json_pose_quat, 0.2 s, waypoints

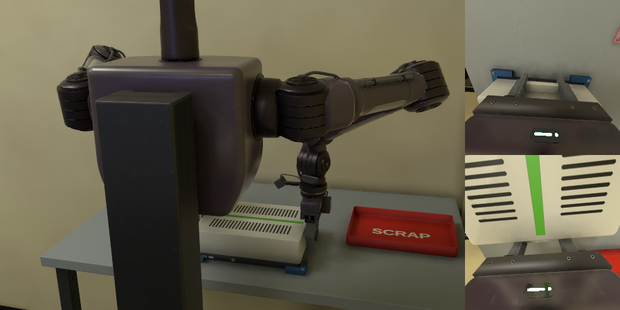R 380 -208 886, 0 0 -100, 100 -1 0, 60. L 383 102 886, 0 0 -100, 100 -1 0, 60. Base. Camera -855 -374 1503, 91 28 -30, 28 -96 -3
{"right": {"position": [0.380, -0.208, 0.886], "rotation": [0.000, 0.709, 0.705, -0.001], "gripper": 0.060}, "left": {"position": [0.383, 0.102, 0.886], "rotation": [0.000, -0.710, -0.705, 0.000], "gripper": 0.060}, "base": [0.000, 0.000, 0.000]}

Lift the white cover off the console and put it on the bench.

{"right": {"position": [0.380, -0.215, 0.889], "rotation": [0.001, 0.708, 0.706, -0.002], "gripper": 0.050}, "left": {"position": [0.382, 0.094, 0.886], "gripper": 0.050}, "base": [0.000, 0.000, 0.001]}
